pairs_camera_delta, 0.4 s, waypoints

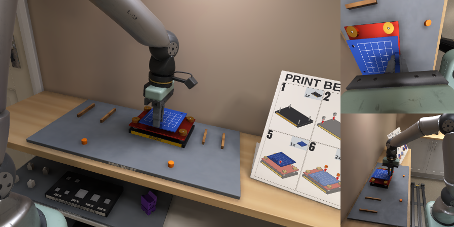R -37 24 664, -10 88 46, -33 41 -85, 11. Camera 1261, 9 -88 -46

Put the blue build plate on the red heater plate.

position x=-2 y=+8 z=+4 rotation rx=+0.1 ry=+0.0 rz=+0.0 grip=-11
